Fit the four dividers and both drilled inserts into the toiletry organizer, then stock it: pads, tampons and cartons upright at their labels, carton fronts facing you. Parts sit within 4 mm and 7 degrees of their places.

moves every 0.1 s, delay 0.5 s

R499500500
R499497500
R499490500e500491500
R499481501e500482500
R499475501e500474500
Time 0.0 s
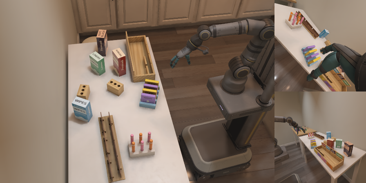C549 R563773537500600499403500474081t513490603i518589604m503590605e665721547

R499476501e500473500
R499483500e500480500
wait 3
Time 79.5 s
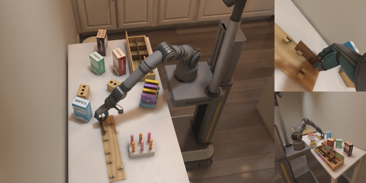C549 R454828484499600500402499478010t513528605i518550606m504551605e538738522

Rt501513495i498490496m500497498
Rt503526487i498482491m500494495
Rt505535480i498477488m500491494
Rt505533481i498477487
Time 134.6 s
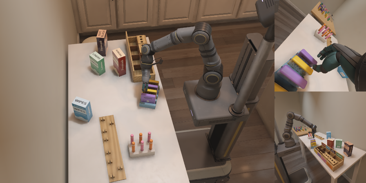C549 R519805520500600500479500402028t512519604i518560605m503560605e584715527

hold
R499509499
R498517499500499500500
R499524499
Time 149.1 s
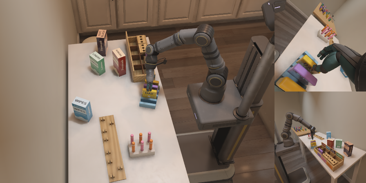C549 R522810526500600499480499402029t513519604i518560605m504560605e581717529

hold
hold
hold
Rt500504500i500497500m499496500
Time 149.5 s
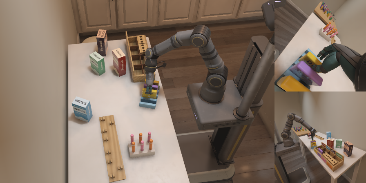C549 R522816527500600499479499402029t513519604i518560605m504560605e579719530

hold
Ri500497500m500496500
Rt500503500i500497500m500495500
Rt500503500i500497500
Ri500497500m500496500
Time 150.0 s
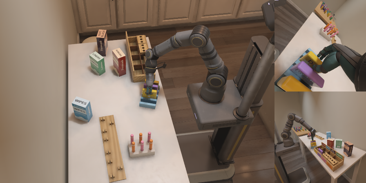C549 R522816527500600499479499402029t513519604i518560605m504560605e578719530

Rt500498500i500497500m500501500
Ri500497500m500501500
Ri500496500
hold
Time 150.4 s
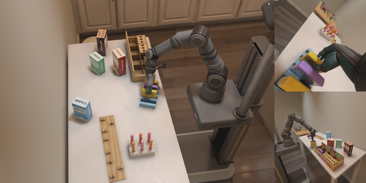C549 R522816527500600499479499402020t513523604i518556605m503554605e578719530

Rt500501500i500501500m500499500
Rt501506499i499499499m500498499
Rt501511498i499496499m500497499
Rt501511498i499494498m500497499
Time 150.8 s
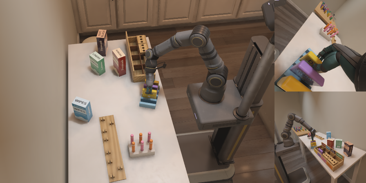C549 R522816527500600499479499402020t513521604i518553605m503554605e579719530

Ri500493498
Ri500492498m500496499
hold
hold
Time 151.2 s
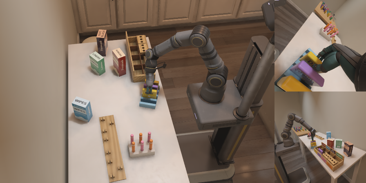C549 R522816527500600499479499402018t513523604i518553605m503553605e578719530

hold
R500487500
R500474500
R499458500
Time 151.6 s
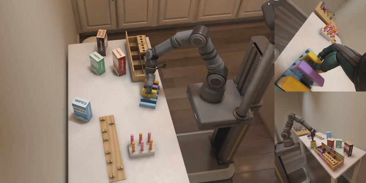C549 R522816527500600499479499402016t513524604i518552605m503553605e578719530

R500451501
R499443502500501500500
R500440505500503500500
R500443509500506500500t500510497
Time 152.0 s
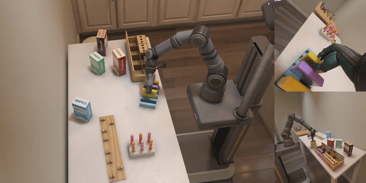C549 R522813527500600499479499402016t513523604i518552605m503552605e580718529

R501451514500509500500
R501465521500514500500
R501477528500518500500
R501487534500522500500
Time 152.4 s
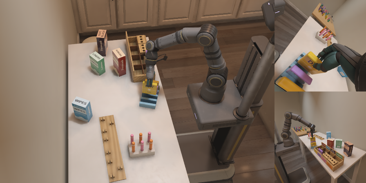C549 R522796527500600499478499402016t513523604i518552605m503552605e588714527

R501493537500524500500
R501497538500525500500
R501499538500525500500
R501500539500525500500
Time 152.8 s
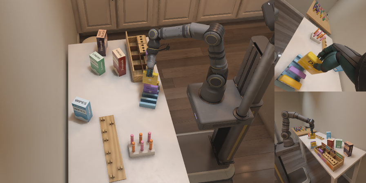C549 R522783533499600500465500406016t512524604i518552605m503552605e595712525

R501500539500525500500
R501500538500525500500
R501500538500525500500
R501500538500525500500
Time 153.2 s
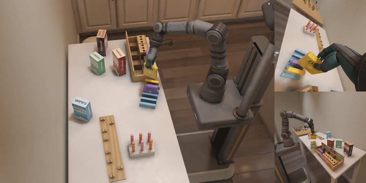C549 R523781543499600500444499417016t512524604i518552605m503552605e597711526

R501500538501525500500
R501501538501524500500
R501501538501524500500
R502505536500524500500
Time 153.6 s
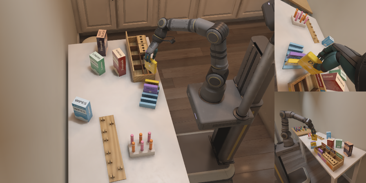C549 R523781557500600499421499439016t512524604i518552605m503552605e598711527

R501509533500522500500
R501519526500517500500
R500529518500512500500
R500537509
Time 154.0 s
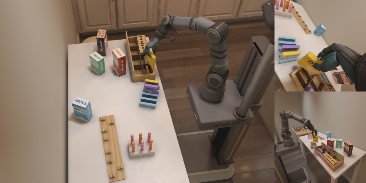C549 R524781570500600500407500463016t512524604i518552605m503552605e598711528

R500539503
R500534501
R500527500
R499516500
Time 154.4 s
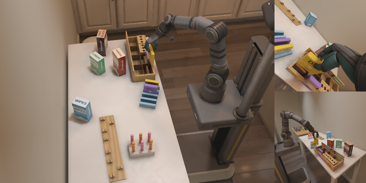C549 R524786579500600500401500484016t512524604i518552605m503552605e596712530

hold
hold
hold
hold
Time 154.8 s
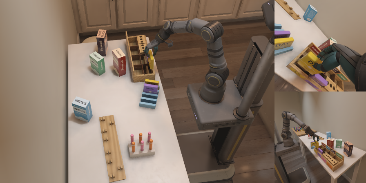C549 R524798580500600500401500486016t512524604i518552605m503552605e592714533

hold
R500500500
R500502500
R500504500500501501500
R500505500
R500505499499501502500
R500506499
R500507500
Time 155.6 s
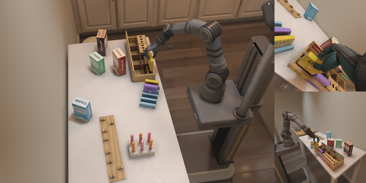C549 R524800580500600500401500486016t512524604i518552605m503552605e591714534

R500508500
R499508500
R499507500
R499507500
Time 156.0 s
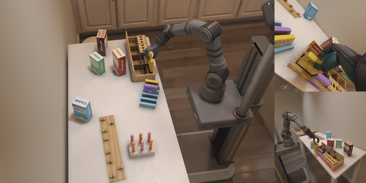C549 R524801580498600499401498487016t512524604i518552605m503552605e591714534

R500507500
R500507500
R500507500
R499508500
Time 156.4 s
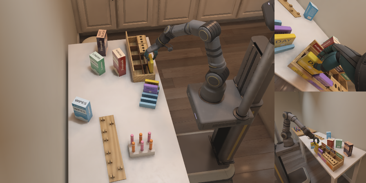C549 R524804580498600499401497487016t512524604i518552605m503552605e590715535

R499508500
R499508500
R500507500
R500507500
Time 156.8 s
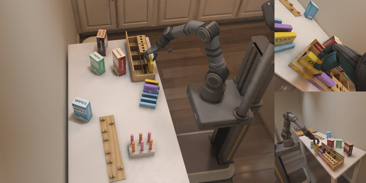C549 R524806580498600499401497487016t512524604i518552605m503552605e589715536

R500507500
R500507500
R500507500
R499507500
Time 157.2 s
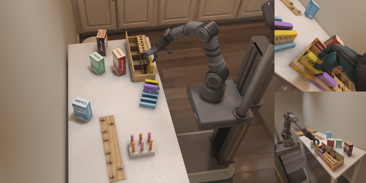C549 R524809580498600499401497487016t512524604i518552605m503552605e588716537

R499507499
R499507499
R500507500
R500507500
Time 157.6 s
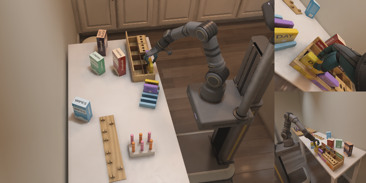C549 R524811580498600499401497487016t512524604i518552605m503552605e587717538

R500506500
R499505500
hold
hold
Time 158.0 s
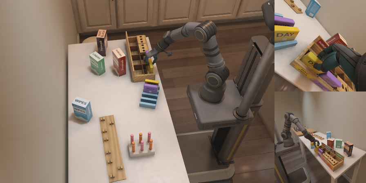C549 R524814580498600499401497487016t512524604i518552605m503552605e586717539

hold
Rt501506499i500496499m500498499
Rt500501500i500499500m500499500
Rt500499500i500501500m500501500
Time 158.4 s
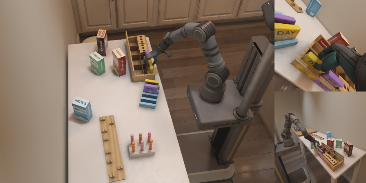C549 R524815580497600499401497487016t512524604i518552605m503552605e585718539

Rt500499500i500502500m500502500
Rt500498500i500502500m500503500
R500500500t500498500i500502500m500503500
Ri500502500
Rt501500500i500504500m500502500
Ri500503500m500502500
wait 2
